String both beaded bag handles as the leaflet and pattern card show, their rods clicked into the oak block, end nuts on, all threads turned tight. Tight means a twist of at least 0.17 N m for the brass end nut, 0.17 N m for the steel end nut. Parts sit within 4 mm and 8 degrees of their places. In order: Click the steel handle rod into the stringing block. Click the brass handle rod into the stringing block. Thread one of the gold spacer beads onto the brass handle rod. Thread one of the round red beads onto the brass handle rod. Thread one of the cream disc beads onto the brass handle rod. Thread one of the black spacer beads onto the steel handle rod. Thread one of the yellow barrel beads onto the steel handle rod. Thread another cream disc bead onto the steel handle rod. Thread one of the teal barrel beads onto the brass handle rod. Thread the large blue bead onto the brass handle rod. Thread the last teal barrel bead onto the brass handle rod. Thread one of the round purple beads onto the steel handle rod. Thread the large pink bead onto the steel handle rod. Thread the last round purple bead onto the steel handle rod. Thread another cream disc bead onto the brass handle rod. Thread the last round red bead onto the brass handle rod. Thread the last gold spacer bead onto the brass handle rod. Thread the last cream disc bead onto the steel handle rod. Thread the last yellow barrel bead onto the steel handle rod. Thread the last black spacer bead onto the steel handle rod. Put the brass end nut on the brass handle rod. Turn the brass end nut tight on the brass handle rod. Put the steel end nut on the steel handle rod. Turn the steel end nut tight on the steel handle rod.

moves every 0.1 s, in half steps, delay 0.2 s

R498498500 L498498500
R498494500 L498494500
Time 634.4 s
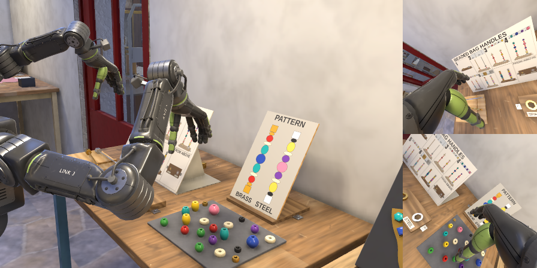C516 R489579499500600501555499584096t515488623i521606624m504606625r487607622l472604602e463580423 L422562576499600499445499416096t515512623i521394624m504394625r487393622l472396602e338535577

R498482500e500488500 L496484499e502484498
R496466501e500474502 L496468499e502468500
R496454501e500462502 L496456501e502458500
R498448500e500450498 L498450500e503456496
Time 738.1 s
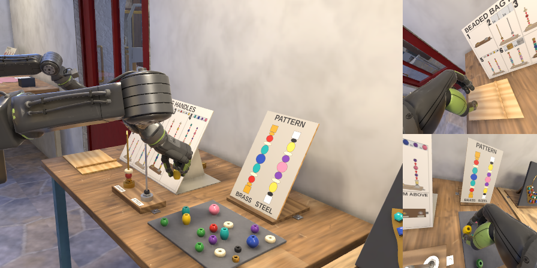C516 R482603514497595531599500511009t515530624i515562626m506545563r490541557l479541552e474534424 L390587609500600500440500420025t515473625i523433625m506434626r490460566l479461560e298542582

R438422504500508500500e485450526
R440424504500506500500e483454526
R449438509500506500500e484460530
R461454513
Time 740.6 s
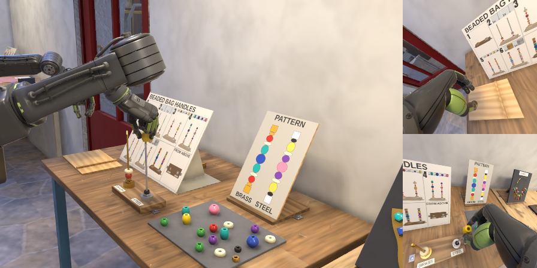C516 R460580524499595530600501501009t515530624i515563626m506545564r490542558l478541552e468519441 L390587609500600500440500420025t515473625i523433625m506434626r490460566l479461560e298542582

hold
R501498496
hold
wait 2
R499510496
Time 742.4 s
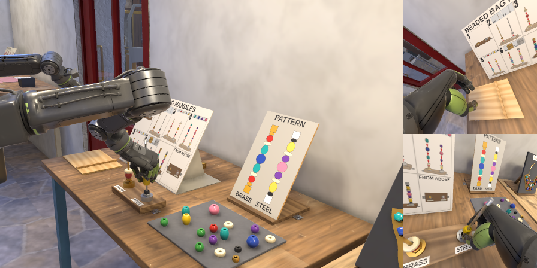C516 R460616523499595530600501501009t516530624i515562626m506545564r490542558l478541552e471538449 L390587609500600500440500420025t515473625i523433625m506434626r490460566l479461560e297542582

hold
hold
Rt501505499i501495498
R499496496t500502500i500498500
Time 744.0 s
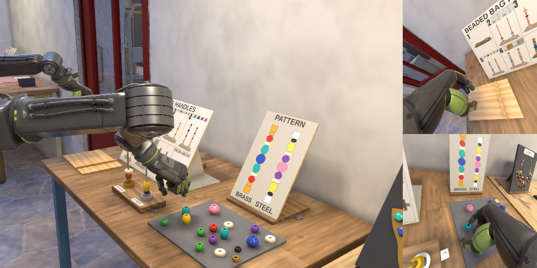C516 R484617504501595531600501494024t515520624i515574626m506543573r490539564l479538557e475541423 L390587609500600500440500420025t515473625i523433625m506434626r490460566l479461560e298542582

R588504448500508500500r500501501l500501501e492514455
R586504450500508498500r500501501e492518457
R577508456500506498500
R562512468500506500500
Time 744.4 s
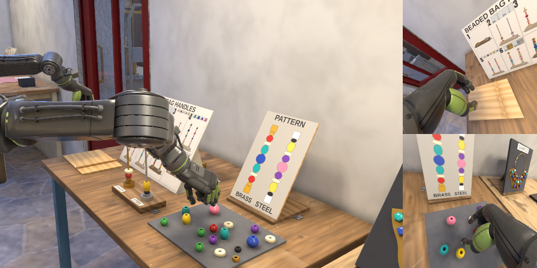C516 R505618493503595531599501488024t515519624i515574626m506544574r490540565l478539559e473542410 L390587609500600500440500420025t515473625i523433625m506434626r490460566l479461560e298543582

R536516481
R515514494
R504506499
hold
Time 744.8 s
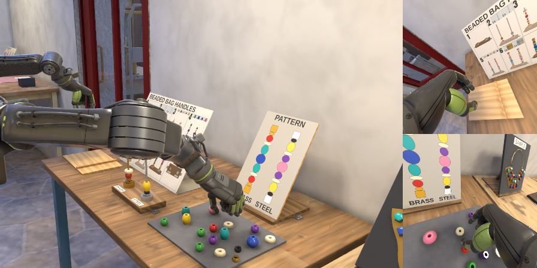C516 R519622485504595530599501484024t515519624i515574626m506544574r490540566l478539559e473546407 L390587609500600500440500420025t515473625i523433625m506434626r490460566l479461560e298542582

R498498498
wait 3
R498498500
hold
R498498500
hold
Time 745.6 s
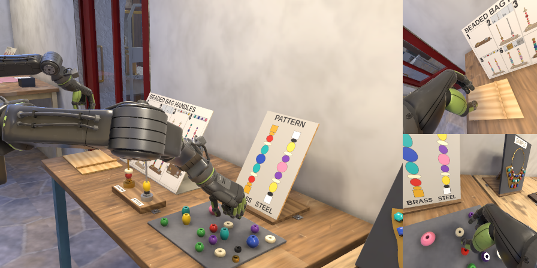C516 R519623486504595530599501484024t515519624i515574626m506544574r490540566l478539559e473546407 L390587609500600500440500420025t515473625i523433625m506434626r490460566l479461560e298542582

hold
R498502502
R501510508
R502520512
R502528514
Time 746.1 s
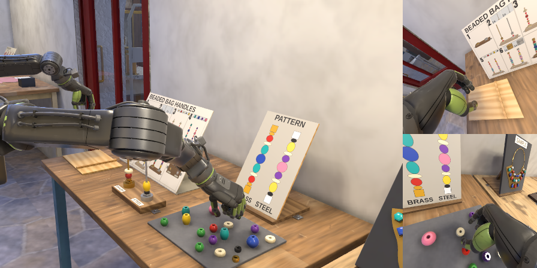C516 R519623486504595530599501484024t515519624i515574626m506544574r490540566l478539559e473546407 L390587609500600500440500420025t515473625i523433625m506434626r490460566l479461560e298542582

R501530510
R501526506
R500516500
R498508498
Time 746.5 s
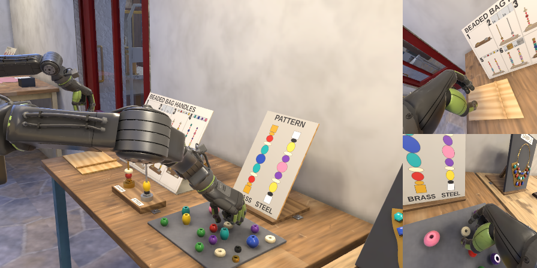C516 R520631489504595530599501484024t515519624i515574626m506544574r490540566l478539559e474550413 L390587609500600500440500420025t515473625i523433625m506434626r490460566l479461560e298542582

hold
R498502498500500500500
hold
hold
Rt500505500i500494500
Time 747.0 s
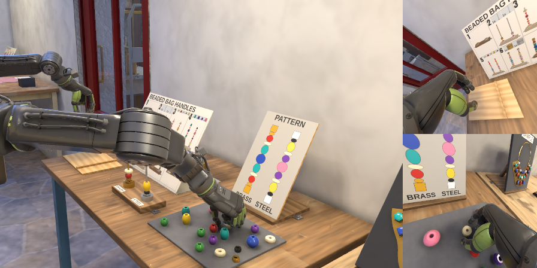C516 R520631489505595530599500484024t515519624i515574626m506544574r490540566l478539559e474550413 L390587609500600500440500420025t515473625i523433625m506434626r490460566l479461560e298542582

hold
Rt500505500i500493500
Rt500504500i500493499
Rt500504500i500492499
Rt500504500i501493500
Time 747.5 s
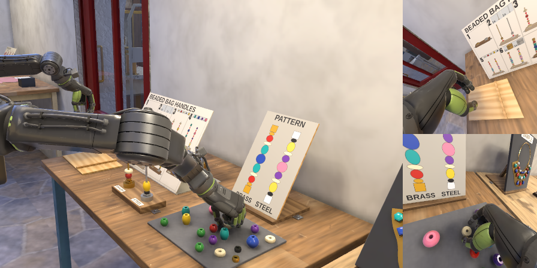C516 R520631489505595530599500484018t515524624i515571626m506544574r490540566l478539559e474550413 L390587609500600500440500420025t515473625i523433625m506434626r490460566l479461560e298542582

Rt500504500
Rt500501500i500498500
Rt500503499i500497498m500500498r500500498l501500499
Rm500500497r500500497l501500498
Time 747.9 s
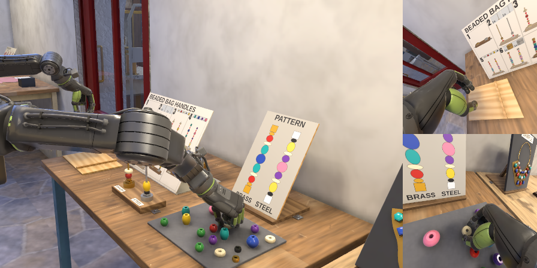C516 R520631489505595530599500484012t515527625i515564626m506544574r490540566l478539559e474550413 L390587609500600500440500420025t515473625i523433625m506434626r490460566l479461560e298542582

R498504498t500506499i500494499m500500497r500500497l501500497
Rm500500497r500501497
hold
hold
hold
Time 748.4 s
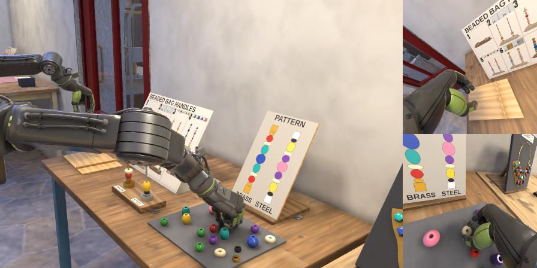C516 R520631489505595531599500484011t515528625i515563626m507544570r490541562l479539556e474550413 L390587609500600500440500420025t515473625i523433625m506434626r490460566l479461560e298542582

hold
R498498498
R498492498i500496499l500501499
R498484498t500505499e502488500
R498480498i501496499
R498484498
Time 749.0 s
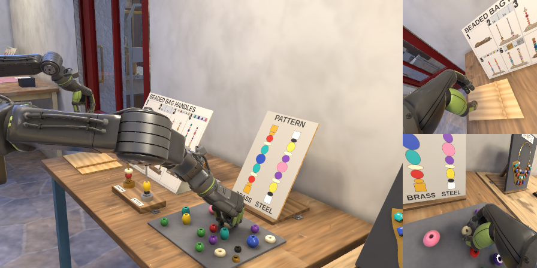C516 R520631489504595530599501484011t515528625i515563626m507544569r490541562l479540556e474550413 L390587609500600500440500420025t515473625i523433625m506434626r490460566l479461560e298542582

Rl500500501
Rr500500501
Rt501504499
hold
R498490500
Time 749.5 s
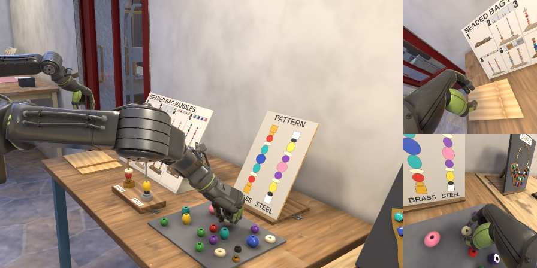C516 R520628489505595530599500484011t515528625i516563626m507544569r490541562l478540556e474548412 L390587609500600500440500420025t515473625i523433625m506434626r490460566l479461560e298542582

R496480501
R484464504
R469452512500498500500
R450444521500496500500
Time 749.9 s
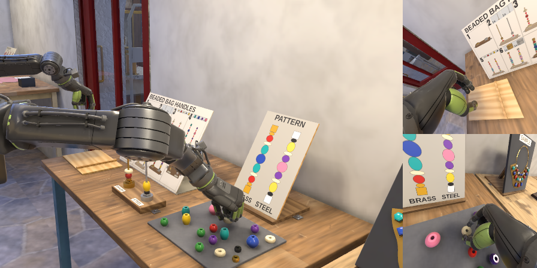C516 R520627489505595530599500484011t515528625i516563626m507544569r490541562l478540556e474548412 L390587609500600500440500420025t515473625i523433625m506434626r490460566l479461560e298542582

R433440527500494500500e498470502
R425440530500494500500
R424440532500494500500
R422440533500492500500
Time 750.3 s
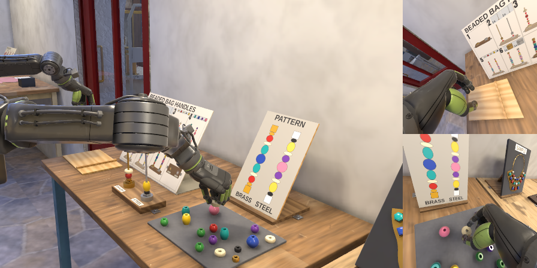C516 R508613494504595531599500487011t516528625i516563626m507544569r490541562l478540556e473541411 L390587609500600500440500420025t515473625i523433625m506434626r490460566l479461560e298542582

R424440532500492500500
R424440532500494502500e500466530
R424440532500494502500
R424440532498492500500
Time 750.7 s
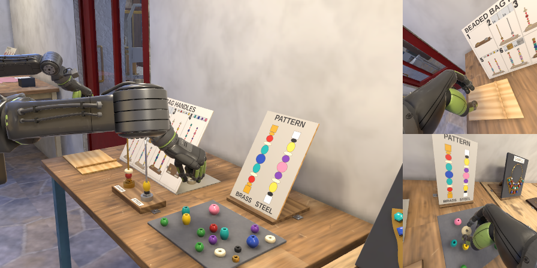C516 R493602501503595531600500492011t516528625i516563626m507544569r490541562l478540556e473538413 L390587609500600500440500420025t515473625i523433625m506434626r490460566l479461560e298542582

R423440530498492500500
R423440530500494502500e492460545
R426442532500494502500e488456550
R435452531500494500500
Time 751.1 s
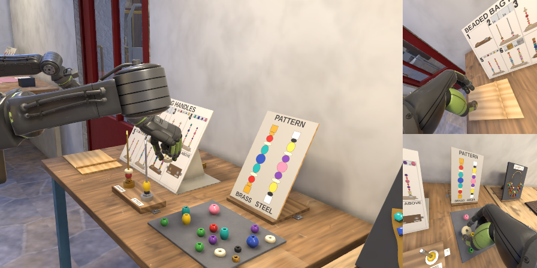C516 R476589508501595531600500496011t516528625i516563626m507544569r490541562l478540556e473530422 L390587609500600500440500420025t515473625i523433625m506434626r490460566l479461560e298542582

R450462531500496500500
R471480524
R490492515
R497498506
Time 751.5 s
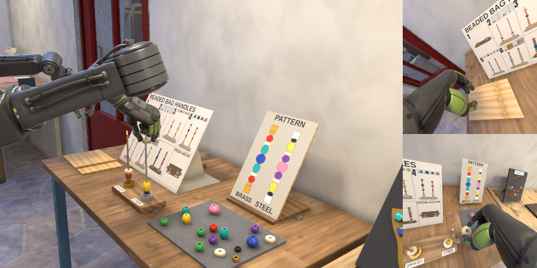C516 R461578515500595531600500500011t516528625i516563626m507544569r490541562l478540556e470522433 L389587609500600500440500420025t515473625i523433625m506434626r490460566l479461560e298542582

hold
hold
hold
hold
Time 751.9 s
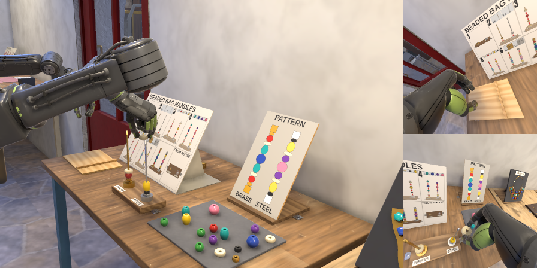C516 R459578518499595531600500500011t516528625i516563626m507544569r490541562l478540556e470521436 L390587609500600500440500420025t515473625i523433625m506434626r490460566l479461560e298542582

hold
R501498496
R503498496
R501498496
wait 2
R499498510
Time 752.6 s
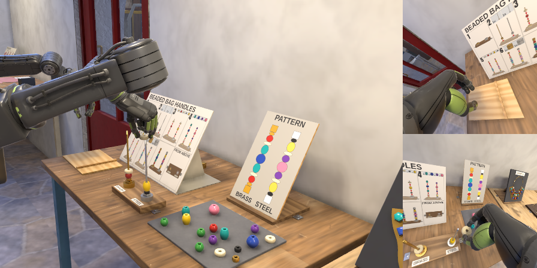C516 R460578517499595531600500501011t516528625i516563626m507544569r490541562l478540556e470522435 L390587609500600500440500420025t515473625i523433625m506434626r490460566l479461560e298542582

R501498520
R501500522
R500502518
R499502510
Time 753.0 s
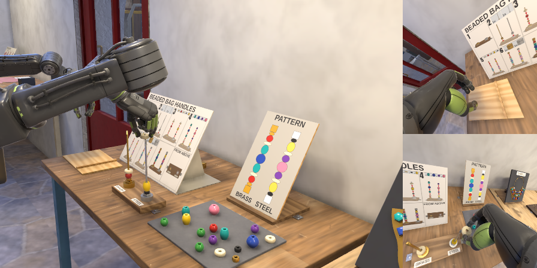C516 R460578521499595531600501500011t516528625i516563626m507544569r490541562l478540556e469522437 L390587609500600500440500420025t515473625i523433625m506434626r490460566l479461560e298542582

R501504504
R500508500
R500510498
R499510496
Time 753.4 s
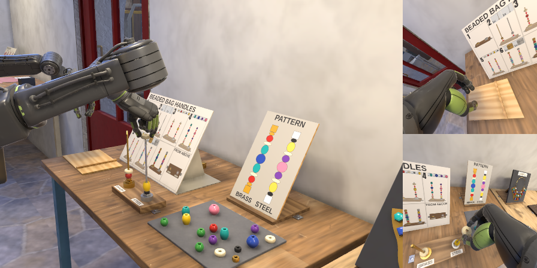C516 R460579523499595531600500500011t516528625i516563626m507544569r490541562l478540556e469522440 L390587609500600500440500420025t515473625i523433625m506434626r490460566l479461560e298542582

R499508496
R499504496
hold
hold
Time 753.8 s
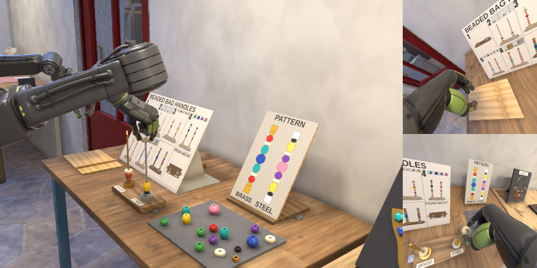C516 R460581523499595531600500500011t516528625i516563626m507544569r490541562l478540556e470523441 L390587609500600500440500420025t515473625i523433625m506434626r490460566l479461560e298542582

R500506498
R500516498e501502504
R500530498e503508506
R499542496e505520507
